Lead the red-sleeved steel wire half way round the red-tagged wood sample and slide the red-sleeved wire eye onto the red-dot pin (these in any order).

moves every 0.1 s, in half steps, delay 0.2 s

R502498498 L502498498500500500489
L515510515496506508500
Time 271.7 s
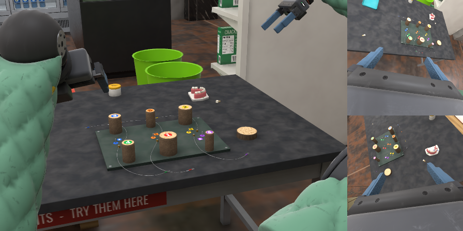C522 R578568597427566483487511599110e714597560 L453564435502562578598483511110e453625310

L535528542491514519480
L548540559489518525500
L552544563490520527489e475456522
L550542561488522527500e471470546
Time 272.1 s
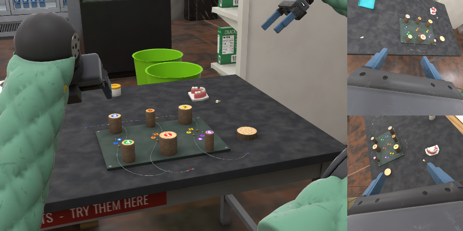C522 R578568597427567483487511599110e714597560 L457569441501566575600492505089e451621310

L550542561488522527489e470488568
L550544561490520527500e473508588
L548542561490520527490e476522600
L550542561488522527500e480526609
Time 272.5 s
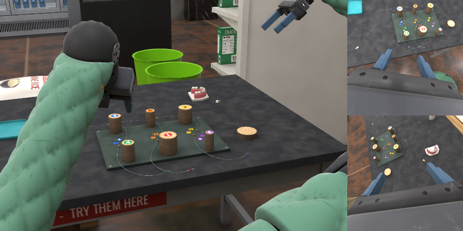C522 R578568597427567483487511598110e714597560 L468579455499573568599512489067e445614318

L550540563488522527489
R502496498 L550542561490520527500
L548542561490520529489
L546540561488520527500
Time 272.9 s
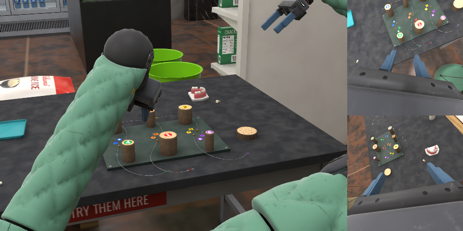C522 R578568597427567483487511598110e714597560 L478589470494578562591530472046e440618339

L548540561488520527490
L548542561488520527500
L546542561490520527491
L544538558489520525500
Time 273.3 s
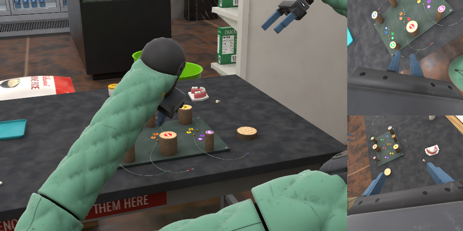C522 R578568597427566483487511598110e715597560 L488599484486582555577544455025e439621362

L541536554489520523500
L528524536493514516500e503490550
L511510513
hold
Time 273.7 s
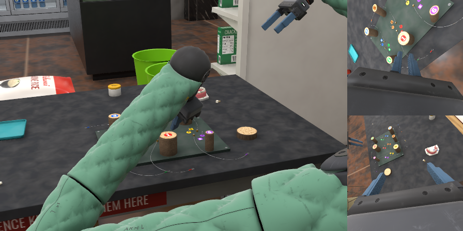C522 R578568597427566483487511598110e715597560 L497608497479583551561552440016e441623381

hold
L500496496500500500500
hold
L504500496498502500500e498496500
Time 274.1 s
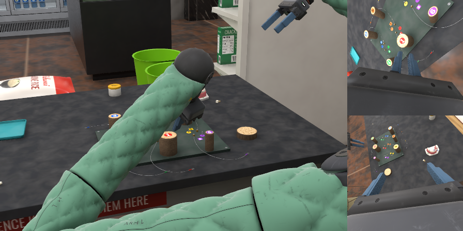C522 R578568597427566483487511599110e715597560 L498609498478583551559553439016e441621383

L511512489486506497500e490466505
L519522483472512494500e483438509
L523526479465514492500e481430511
L523526479465514490500e483428511
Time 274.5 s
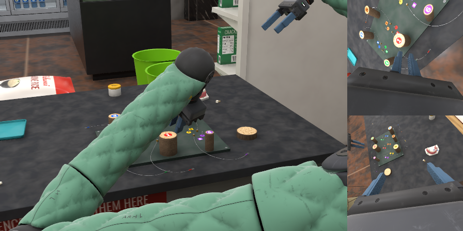C522 R578568597427566483487511598110e715597560 L500611497480587545558547434016e440617384

L521526479465514490500e487432515
L519530479465514492500e491438519
L517544481467514492500e499460524
L513556483469512492500e503496522
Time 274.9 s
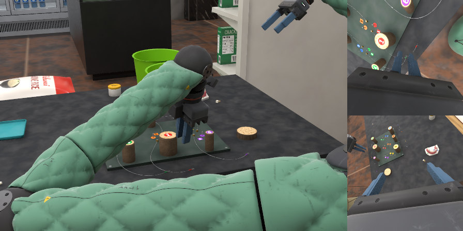C522 R578568597427566483487511598110e715597560 L505618493490597522552524418016e436601386

L509562487474510494500e505506522
L504556492482508495500e503492516
L500540494e500494504
L500526496e502508502
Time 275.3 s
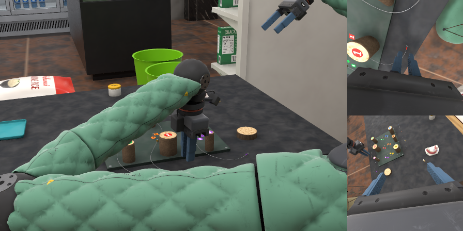C522 R578568597427566483487511598110e714597560 L507630490496600501545503411016e436596389

L502512498500500500500e502508506
hold
L500498498
hold
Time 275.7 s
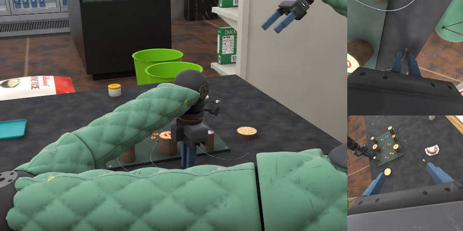C522 R578568597427566483487511598110e715597560 L507636490497600499545500410016e435595389

hold
hold
L500496496
L500494496
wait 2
L500500498
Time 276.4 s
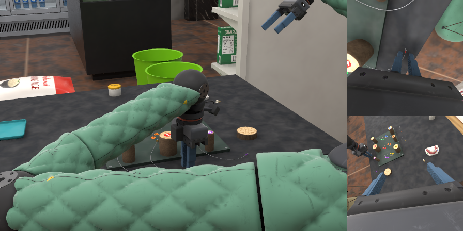C522 R578568597427566483487511598110e715597560 L507635490497600499545500410016e435595389

L500506498500498500500
L500512498
L500510498500498500500
L498506498
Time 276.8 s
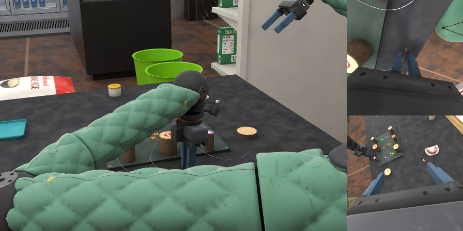C522 R578568597427566483487511598110e715597560 L507637490497600498545500411016e435596389

L498502498
hold
L500500498500500500484
hold
hold
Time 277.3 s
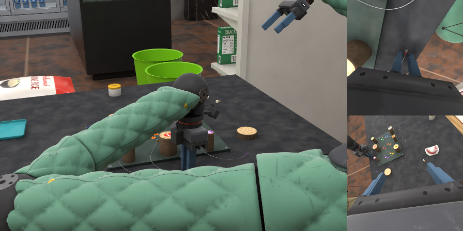C522 R578568597427566483487511598110e715597560 L507638490497600498546500411016e436597389

hold
hold
hold
hold
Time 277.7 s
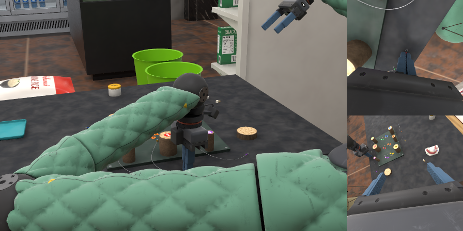C522 R578568597427566483487511598110e714597560 L507638490497600498546500411001e436597389

hold
L500484502500496500500
L500470506500490500500
L501468516500480500500
L501474524500468500500
L502482528500464500500
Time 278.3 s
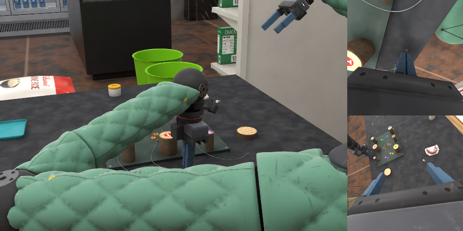C522 R578568597427566483487511598110e715597560 L507634491497600498551500414001e436595390

L504488528502464500500
L504494528502464500500
L506496528500464500500
L504498530500464500500
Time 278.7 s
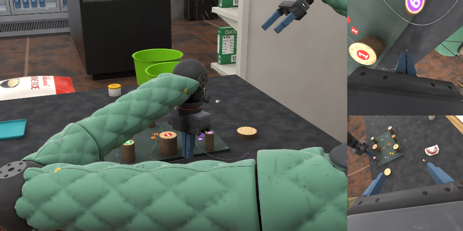C522 R578568597427566483487511598110e715597560 L508631498498600498572500430001e437595396

L504498528502464500500
L504496528502464500500e510500529
L504496528500464500500e508480532
L504496530500464500500e506470530
